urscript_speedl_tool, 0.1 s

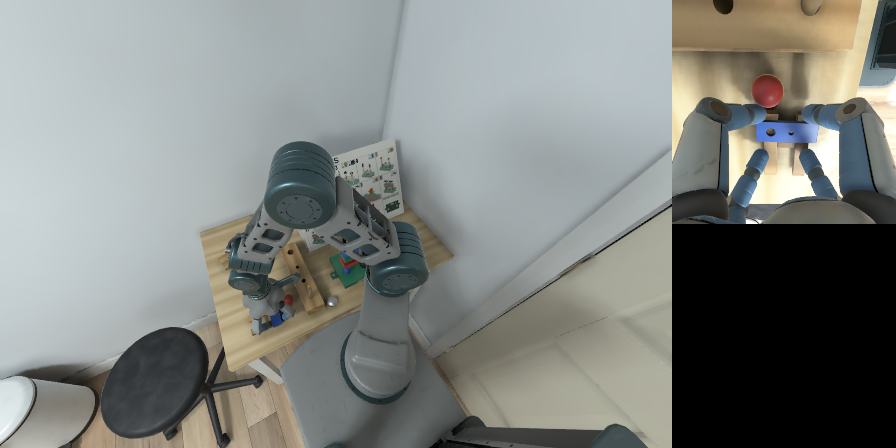R -191 763 264, 1 100 0, -30 0 -95, 63, tips 0 -41 157, 41 0 157, 0 41 157, -41 0 158. Base. Head -28 52. Camera 794, 0 79 62, 100 0 0

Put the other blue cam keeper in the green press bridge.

speedl(in_tool([0.000, 0.000, 0.000, 0.00, 0.00, 0.00]), a=5)
rq_move(169)
set_thumb([0.000, 0.000, 0.000])
set_index([0.000, 0.000, 0.000])
set_middle([0.000, 0.000, 0.000])
set_ring([0.000, 0.000, 0.000])
set_base([0.000, 0.000, 0.00])
set_head([0.00, 0.00])
